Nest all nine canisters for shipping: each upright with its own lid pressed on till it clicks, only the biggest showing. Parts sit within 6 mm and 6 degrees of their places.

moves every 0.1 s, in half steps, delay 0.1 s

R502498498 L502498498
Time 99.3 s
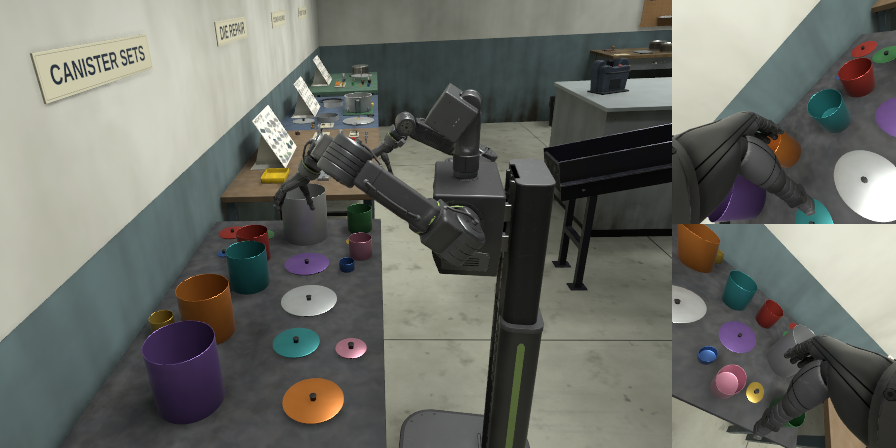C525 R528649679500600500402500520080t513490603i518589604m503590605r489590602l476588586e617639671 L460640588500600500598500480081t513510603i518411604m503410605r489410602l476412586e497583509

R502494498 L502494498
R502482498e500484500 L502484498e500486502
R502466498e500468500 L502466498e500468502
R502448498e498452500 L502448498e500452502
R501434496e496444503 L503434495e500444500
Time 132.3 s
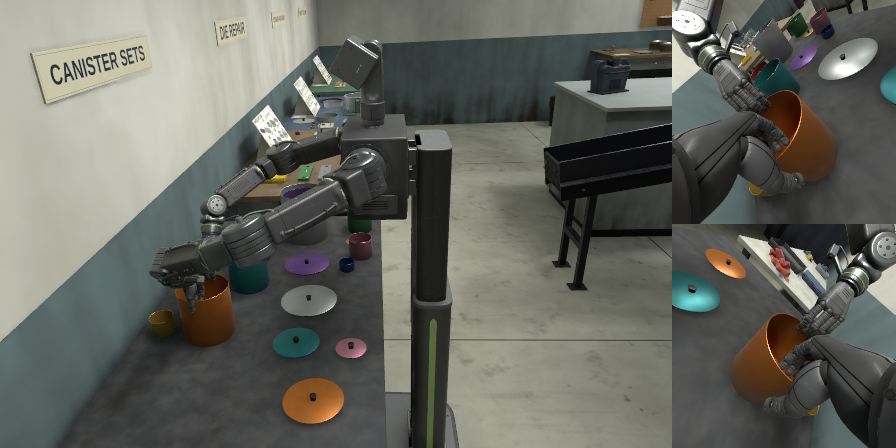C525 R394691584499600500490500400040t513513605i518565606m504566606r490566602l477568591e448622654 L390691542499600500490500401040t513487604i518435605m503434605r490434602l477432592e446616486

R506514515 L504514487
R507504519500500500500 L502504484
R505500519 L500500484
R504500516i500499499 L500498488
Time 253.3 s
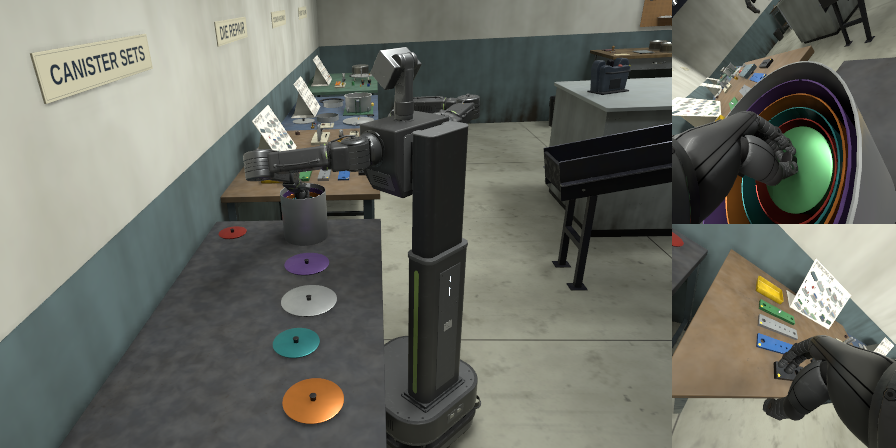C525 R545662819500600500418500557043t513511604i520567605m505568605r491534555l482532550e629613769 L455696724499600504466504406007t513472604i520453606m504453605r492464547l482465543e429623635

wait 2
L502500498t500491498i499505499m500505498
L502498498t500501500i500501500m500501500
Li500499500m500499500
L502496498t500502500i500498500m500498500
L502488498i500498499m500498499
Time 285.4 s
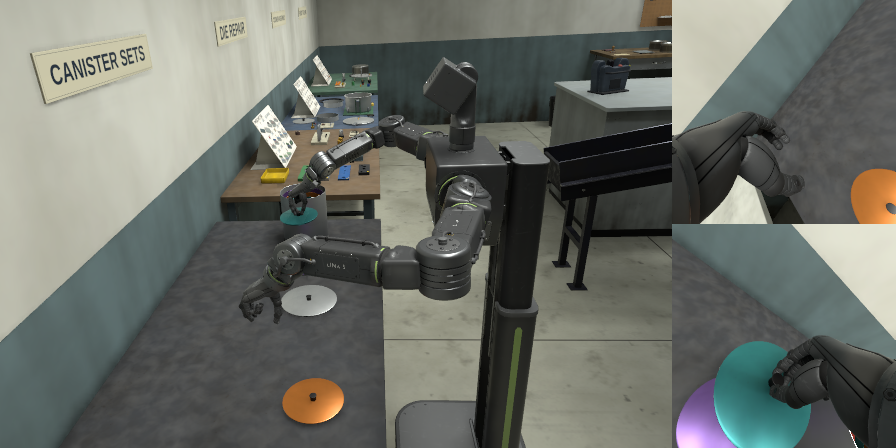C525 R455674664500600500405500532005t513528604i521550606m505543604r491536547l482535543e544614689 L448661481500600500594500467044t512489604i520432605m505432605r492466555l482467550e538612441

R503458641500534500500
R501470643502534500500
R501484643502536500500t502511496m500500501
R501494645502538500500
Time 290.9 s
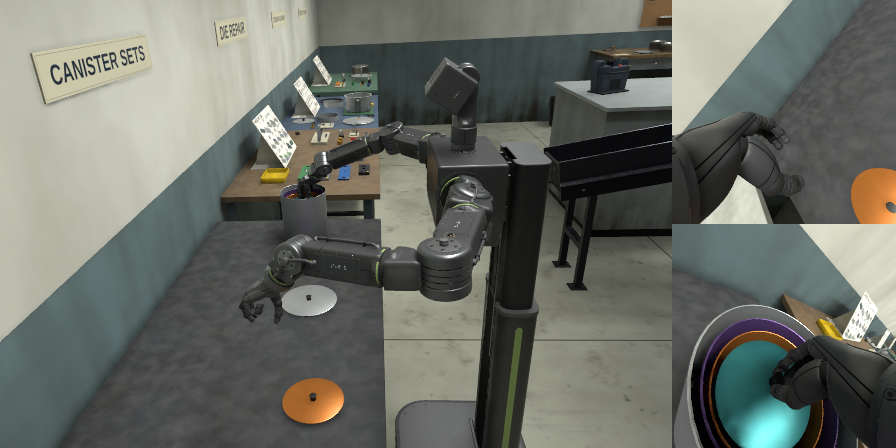C525 R456688724492600501435494576004t513530603i521551606m504542603r491536547l482535543e544620689 L449661480500600500594500466044t512489604i520432605m505432605r492466555l482467550e538612441

R503508504t501514495i498488496m500495498
R503502504t501515495
R501498504
R500494502t501516494i497487495
hold
R502494500
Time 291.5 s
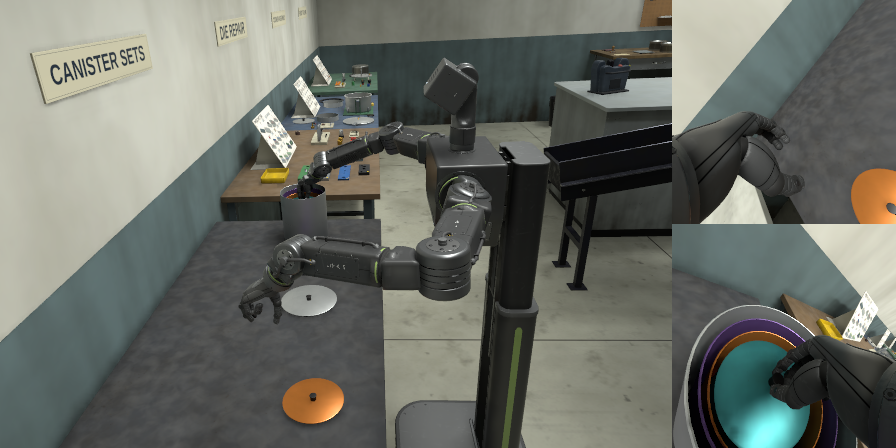C525 R456688724493600501435494576003t514529604i521550606m505540603r491536547l482535543e544620689 L448661481500600500594500467044t512489604i520432605m505432605r492466555l482467550e538612441

R502496500
hold
R502498500
Re492492497
hold
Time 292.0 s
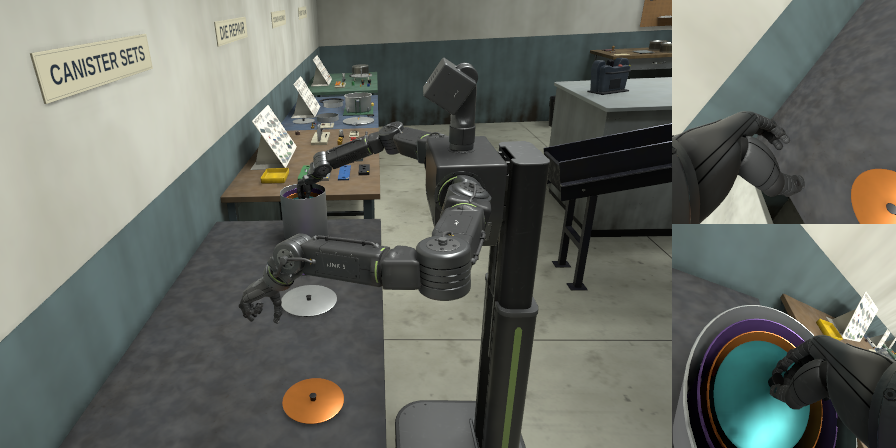C525 R456688724493600501435494576003t513529604i521550606m505540603r491536547l482535543e544620689 L448661481500600500594500467044t512489604i520432605m505432605r492466555l482467550e538612441

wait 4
Rt501509497i498494498m500499499
Rt499500500i500499500m500499500
Rt500499500i500501500m500501500
Rt500498500i500502500m500502500
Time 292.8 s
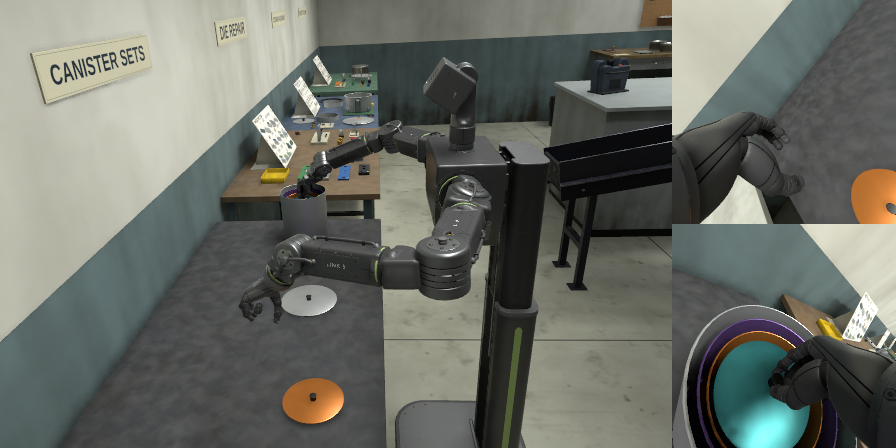C525 R456688724493600501435494576005t513528604i521551606m505541604r491536547l482535543e544619689 L448661481500600500594500467044t512489604i520432605m505432605r492466555l482467550e538612441

Rt500498500i500502500m500503500
Rt500498500i500503500m500503500
Rt500491500i500507499m500515501r500499503l500499502
Rt499484500i499511499m500522501
Rt499478499i499513499m500521501r500498506l501498505
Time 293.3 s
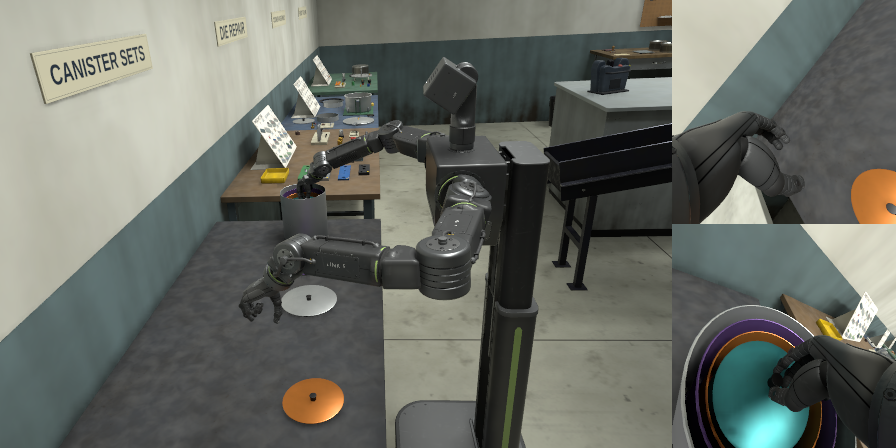C525 R456688724493600501435494576013t513525604i521555606m505546604r491536547l482535543e544619689 L448661481500600500594500467044t512489604i520432605m505432605r492466555l482467550e538612441

Rt499480499l500499503
Rt499484499r500500503l500500503
Rr500500502l500500501
Rt500496499r500500502l500500501
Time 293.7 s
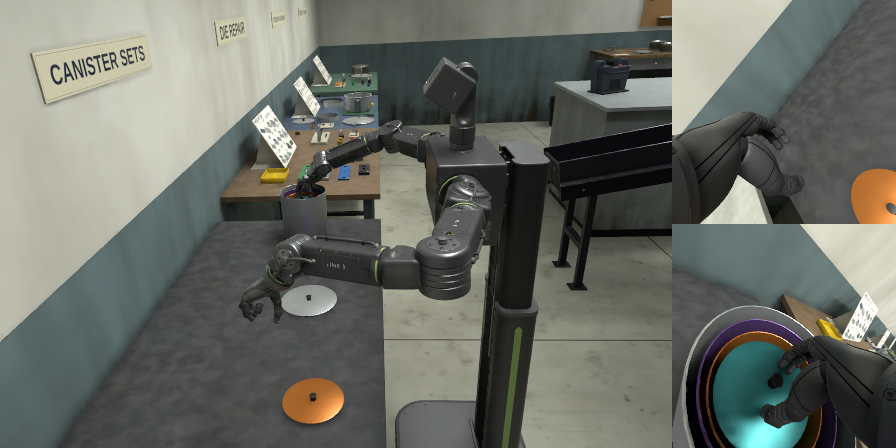C525 R456688724493600501435494576051t512503603i520567605m505567605r491534553l482533548e544619689 L448661481500600500594500467044t512489604i520432605m505432605r492466555l482467550e538612441

Rt501500500l500500501
Rt500502500
Rt500504501r500500501l501500501
R502500500t500506501
Rt501507501
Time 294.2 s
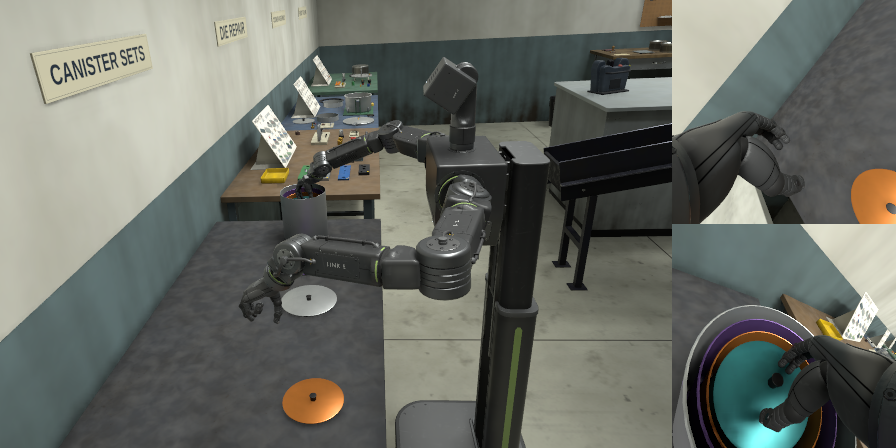C525 R456688724493600501435494576053t512501604i520568605m505567605r492534555l482533549e544619689 L448661481500600500594500467044t512489604i520432605m505432605r492466555l482467550e538612441

Rt501507500
Rt501507500
Rt501507500
Rt500506500
R502500500t500506500
R502498500t500506500
R502494500t500505501
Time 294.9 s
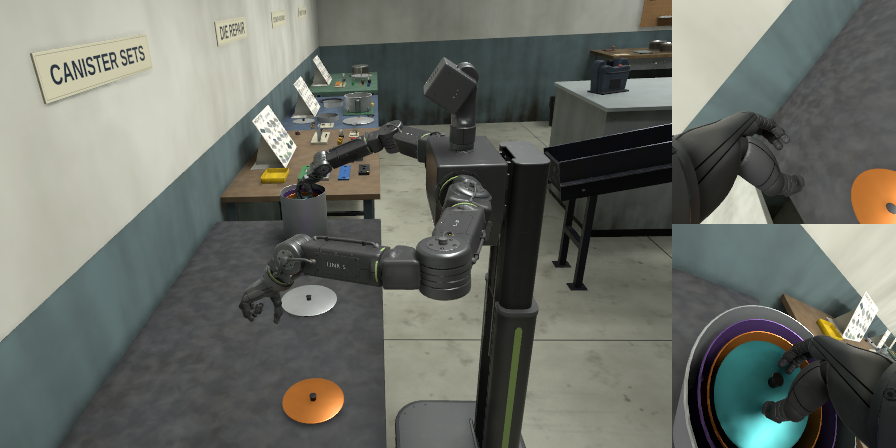C525 R456688724493600501435495576046t513509604i520568605m505567605r492534555l482533550e544619689 L448661481500600500594500467044t512489604i520432605m505432605r492466555l482467550e538612441

R502486500
R502470500t500500501 L506506501
R502452500 L512520502
R504430497 L519538503
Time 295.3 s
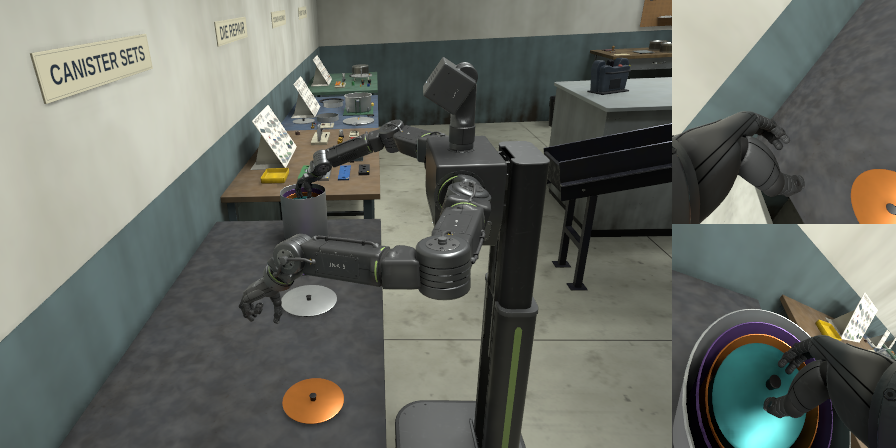C525 R456686724493600501435494576042t513512605i520568605m505567605r492534555l482533550e544618690 L448662481500600500594500467044t512489604i520432605m505432605r492466555l482467550e538612441

R503410493500496500500 L525556504
R505410479500488500500t500499499 L529566506
R508428456500476498500 L531574507
R510452434502466498500 L533576507
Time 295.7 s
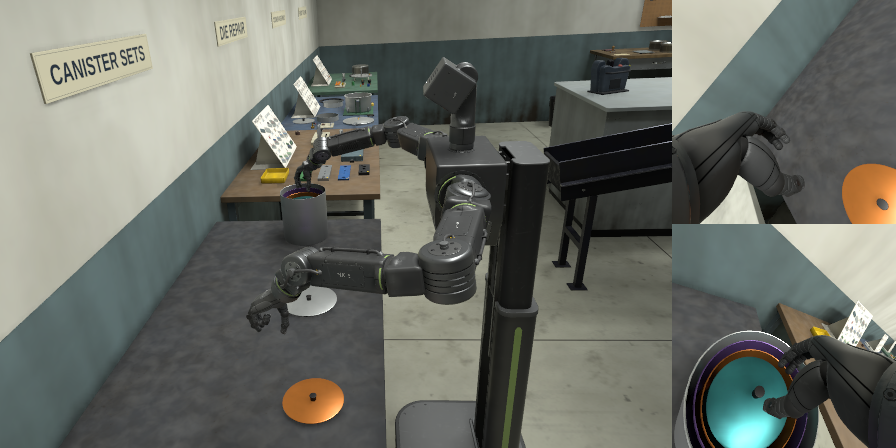C525 R456673723493600501433494574043t513512605i520568605m505567605r492534555l482533550e548615691 L452671482500600500594500467044t512489604i520432605m505432605r492466555l482467550e540614441

R512470419501458496500 L534578509
R513478411501452496500 L536578509
R513484407499450496500 L536578509
R514486405499450496500 L535578507
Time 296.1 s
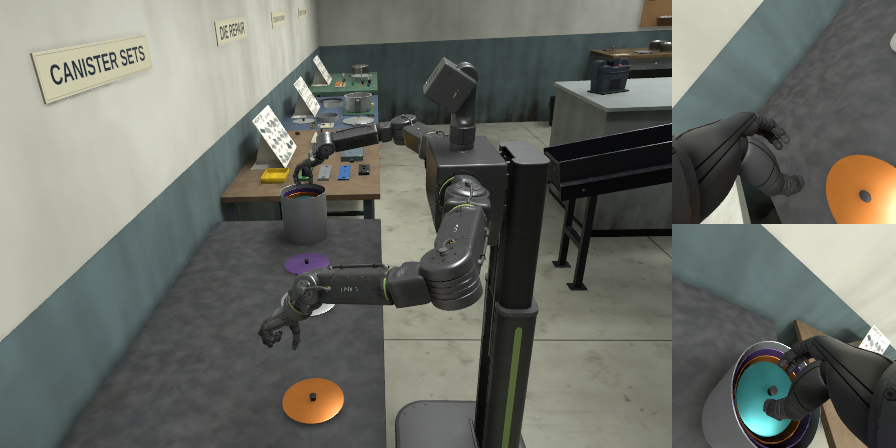C525 R458667710494600501418495556044t513511604i520568605m505567605r492534555l482533550e554614693 L457683483500600500594500467044t512489604i520432605m505432605r492466555l482467550e541617440

R514486403499450496500 L534578509
R514486403499448496500 L534578509
R514486405499448496500 L534578509e486512504
R514486405499448496500 L533578507
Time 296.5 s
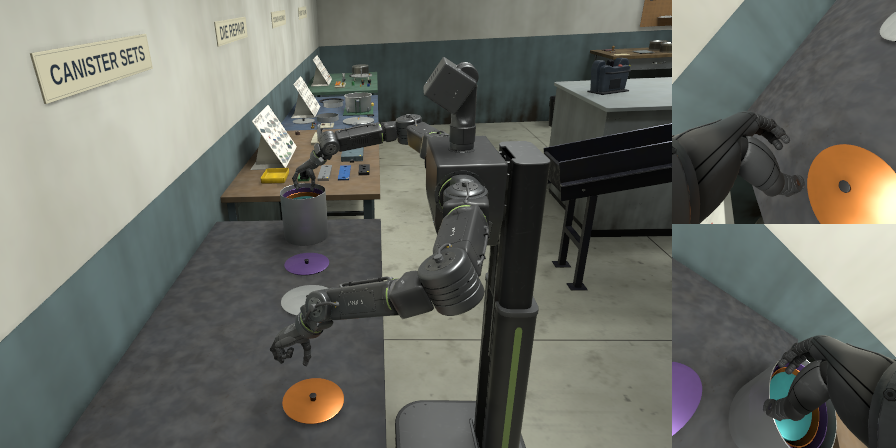C525 R460665695496600500405496531044t513511604i520568605m505567605r492534555l482533550e558614694 L462696485500600500594500467044t512489604i520432605m505432605r492466555l482467550e541619440

R512484405499450496500e502492498 L533578507
R512484403499450496500e496488499 L533574507
R512486403499450496500 L531568507
R513488413499454496500 L527558506
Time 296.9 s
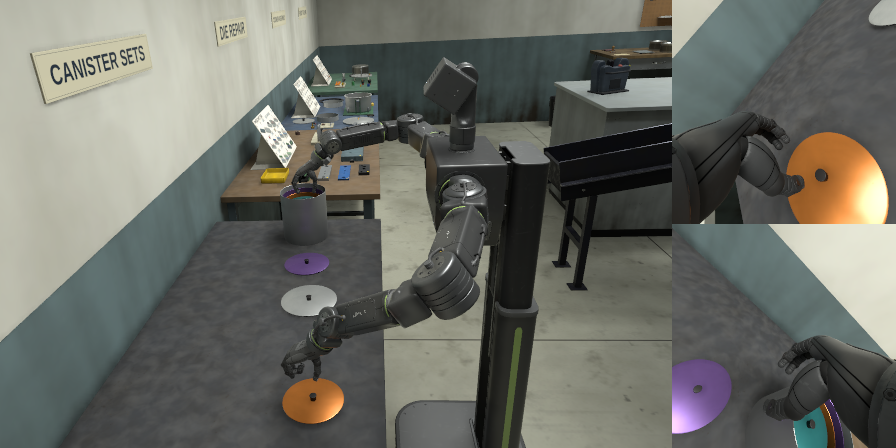C525 R461663680498600500400498504044t513511604i520568605m505567605r492534555l482533550e559613694 L467709486500600500594500467044t512489604i520432605m505432605r492466555l482467550e539622441

R512490428499460496500 L521544505
R509492450500472498500 L515530504
R506496471
hold
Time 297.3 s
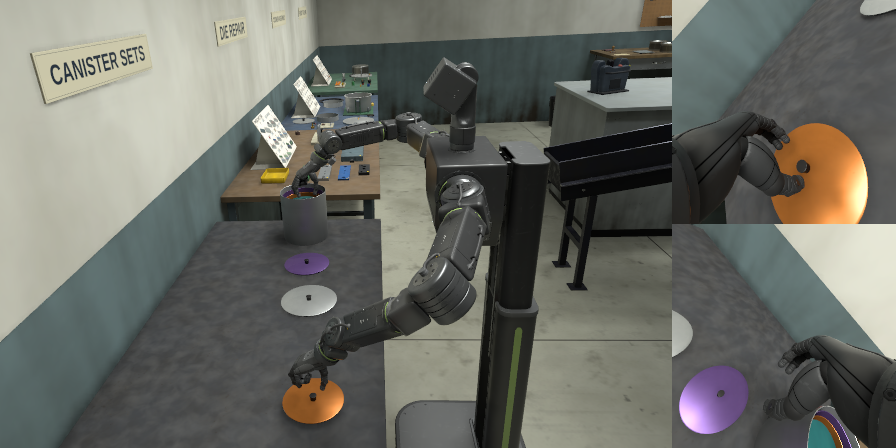C525 R463661669500600500401500483044t513511604i520568605m505567605r492534555l482533550e558612694 L470716487500600500594500467044t512489604i520432605m505432605r492466555l482467550e538625442

hold
hold
hold
L502510498t500495500i500505500m500505500
L501522496
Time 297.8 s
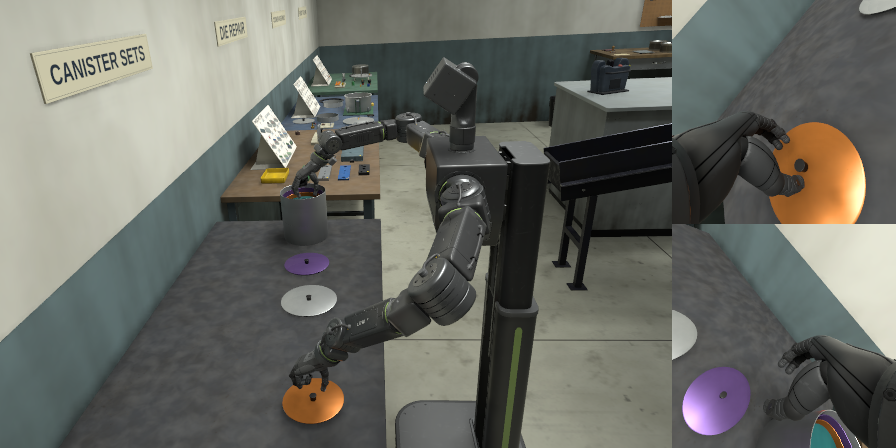C525 R463661668500600500402500482044t513511604i520568605m505567605r492534555l482533550e558612694 L471716487500600500594500467044t512489604i520432605m505432605r492466555l482467550e538625442

L501532496t500495500i500505500m500505500
L502536498t500496500i500505500m500505500
L502530500t500496500i500505500m500505500
L502524500t500496500i500504500m500505500
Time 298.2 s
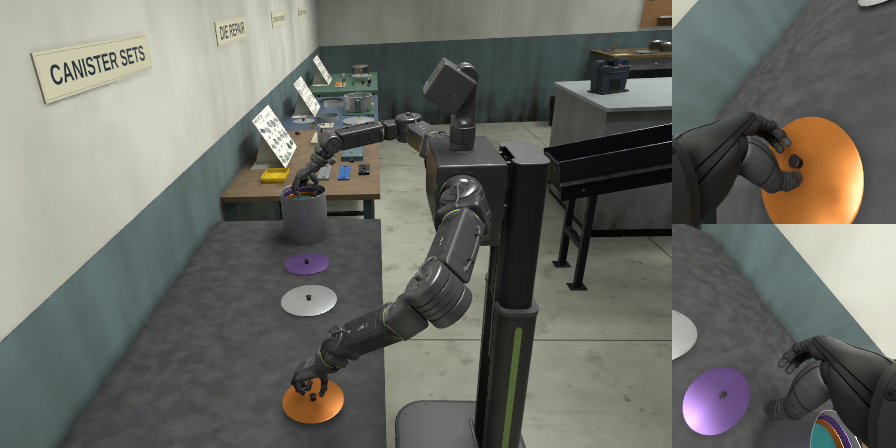C525 R463661668500600500402500482044t513511604i520568605m505567605r492534555l482533550e558612693 L470721486500600500594500466032t512483604i520439605m505439605r492466555l482467550e536627443

R502498500 L502514500t500496500i500504500m500505500
L502508500t500496500i500504500m500505500
L500504500t500496500i500504500m500505500
Lt500496500i500504500m500505500
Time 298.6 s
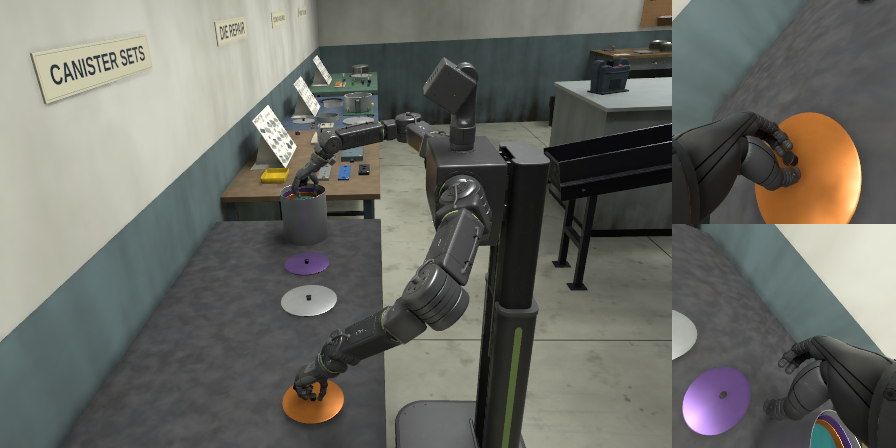C525 R463661668500600500402500482044t513511604i520568605m505567605r492534555l482533550e558612693 L470724486500600500594500467022t513479604i520444605m505445605r492466555l482467550e535629444

L502502500t500496500i500505500m500505500
L502502500t500496500i500505500m500505500
Lt500496500i500505500m500505500
Lt500495500i500505500m500505500
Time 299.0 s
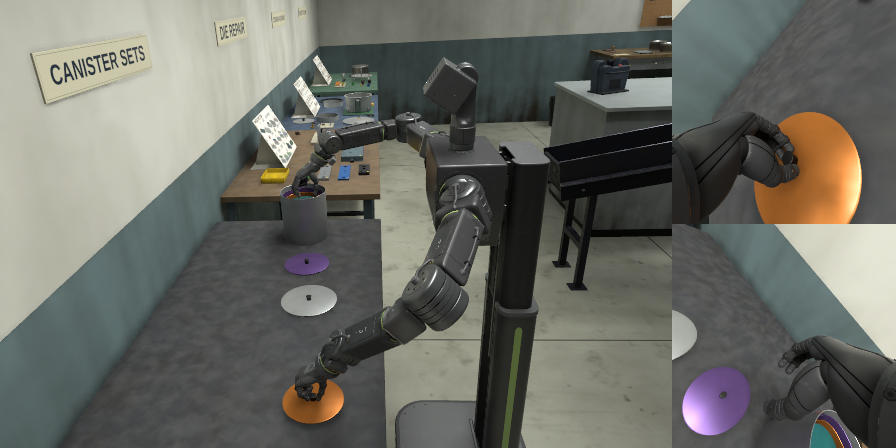C525 R463661668500600500402500482044t513511604i520568605m505567605r492534555l482533550e558612693 L470724486500600500594500467012t513475605i520450605m505451605r492466555l482467550e535630444

L502498500t500494500i500505500m501500500
L502496500t500497499i500501499m500502499
L502488500t501492498i499503499m500504498l500500499
L501478504t501489496i498505498m499507497r500500498l500500498
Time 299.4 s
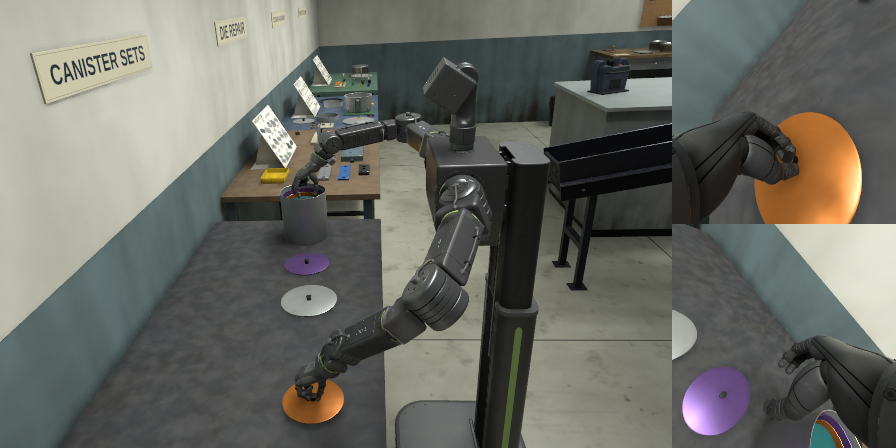C525 R463661668500600500402500482044t513511604i520568605m505567605r492534555l482533550e557612693 L470724486500600500594500467010t512474605i521451606m505452606r492466555l482467550e535629444

L489466522t501487496i498506498l501500498
L475458546t501487496i498508497m500507497r500500497l501500498
L456450573l501500498e451490521
L447442593r500500498e434490532
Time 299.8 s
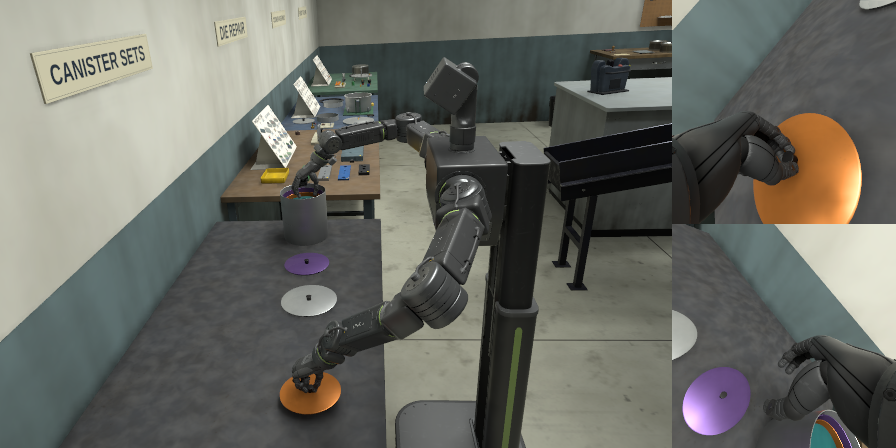C525 R463661668500600500402500482044t513511604i520568605m505567605r492534555l482533550e558612693 L468719490500600500594500467008t513473605i520451606m505453605r492466553l483467548e534628444

L440438602r500500498l500500498
L439434606
L439434606r500500498l500500498
L439434608
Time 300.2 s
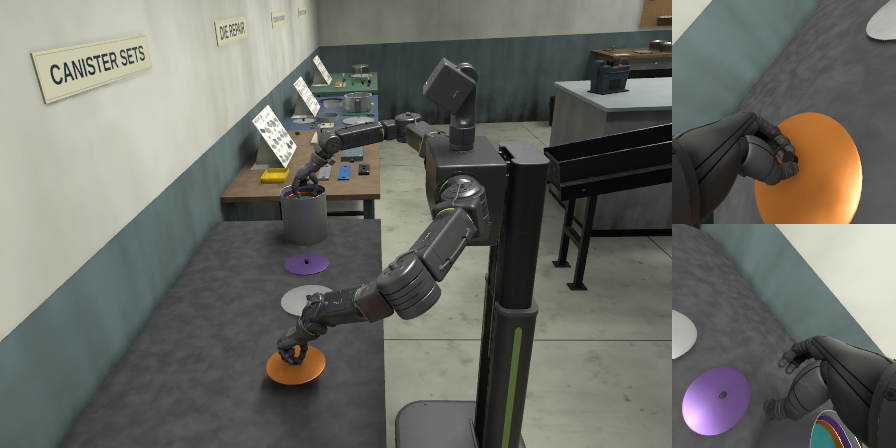C525 R463661668500600500402500482044t513511604i520568605m505567605r492534555l482533550e558613693 L458710507500600500594500467008t513473605i520451605m506453606r492467550l482467545e524626449

L439434608
L439436608r500499498l500499499e421482570
L439434606e422474576
L439434606
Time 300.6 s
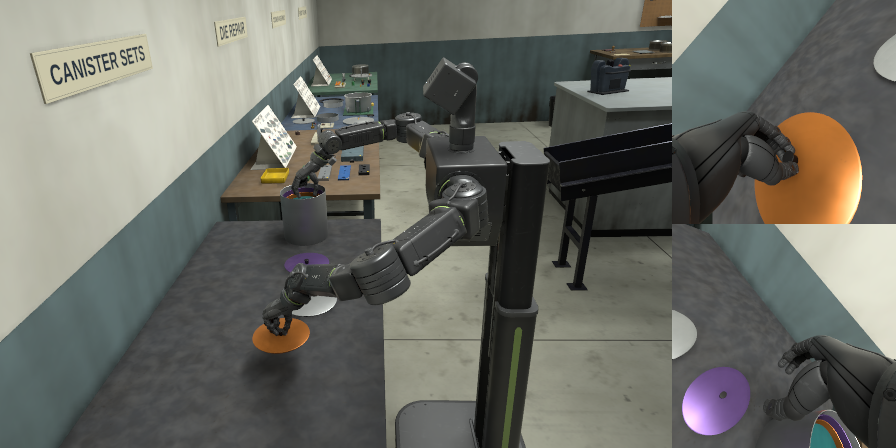C525 R463661668500600500402500482044t513511604i520568605m505567605r492534555l482533550e558612694 L448700524500600500594500467008t513473605i520451605m506453606r492466549l482466544e512625458

L439434606
L439434606r499499499l500499499
L439434606
L439434606
